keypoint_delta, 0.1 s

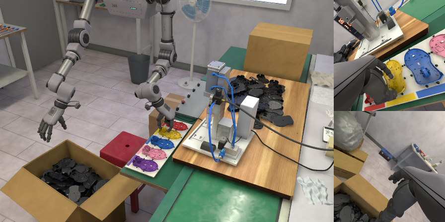R -535 913 1215, -9 99 5, -52 0 -85, 96, tips 15 -12 123, 26 105 124, 5 106 125, -16 106 122, -40 102 103. L 10 924 1293, -13 99 6, -97 -14 22, 18, tips 14 -23 124, 22 -69 126, 5 -44 64, -12 -42 57, -27 -39 52. Base. Camera 963, 1 53 85, 100 -2 0

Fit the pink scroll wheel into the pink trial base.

L500500500495499501504501499t500501500i500498500m500501508r500502507l500501505 B500500500
